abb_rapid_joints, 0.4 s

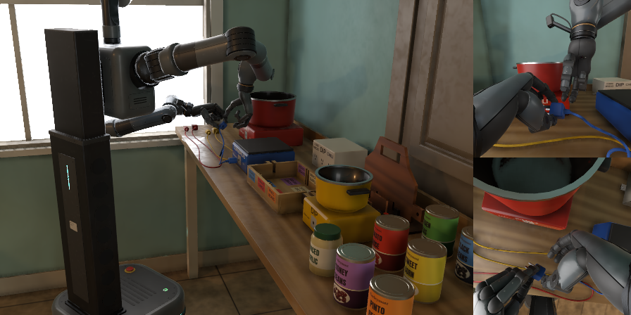R joints 94 95 -109 111 -68 64 -97, 437 -227 130, -34 64 -69, 40 -56 -72, 38, tips 17 20 123, 26 74 124, 6 74 124, -13 40 66. L joints 5 12 -57 116 -12 -35 62, 429 -179 105, 15 -75 -65, -86 23 -46, 7, tips 8 -30 122, 25 -62 125, 6 -45 63, -14 -43 56. Torso joints 633. Base. Camera -988 -1452 574, 73 61 -31, 65 -76 1
T_ROB_R: MoveAbsJ [94.1,94.8,-108.9,110.8,-68.2,64.0,-97.5], vmax, fine, tool0;
T_ROB_R: g_MoveTo 37.8;
T_ROB_R: Set_thumb [16.7,19.6,123.5];
T_ROB_R: Set_index [26.0,73.9,124.4];
T_ROB_R: Set_middle [5.6,74.0,124.4];
T_ROB_R: Set_ring [-13.1,40.3,66.2];
T_ROB_L: MoveAbsJ [5.2,12.5,-57.2,116.4,-11.6,-34.7,61.6], vmax, fine, tool0;
T_ROB_L: g_MoveTo 7.0;
T_ROB_L: Set_thumb [8.0,-30.1,122.2];
T_ROB_L: Set_index [24.9,-62.3,124.5];
T_ROB_L: Set_middle [5.6,-44.9,63.2];
T_ROB_L: Set_ring [-13.6,-43.2,56.2];
Set_torso [633.2];
Set_base [0.0,0.0,0.0];

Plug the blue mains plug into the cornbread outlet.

T_ROB_R: MoveAbsJ [92.1,92.1,-109.3,113.5,-70.4,59.8,-92.5], vmax, fine, tool0;
T_ROB_R: Set_thumb [16.7,19.5,123.5];
T_ROB_R: Set_index [25.9,73.8,124.4];
T_ROB_R: Set_middle [5.6,74.1,124.4];
T_ROB_R: Set_ring [-13.2,40.3,66.3];
T_ROB_L: g_MoveTo 0.0;
T_ROB_L: Set_thumb [21.6,-66.7,106.2];
T_ROB_L: Set_index [22.0,-27.3,105.1];
T_ROB_L: Set_middle [5.6,-44.9,63.1];
T_ROB_L: Set_ring [-13.5,-43.3,56.1];
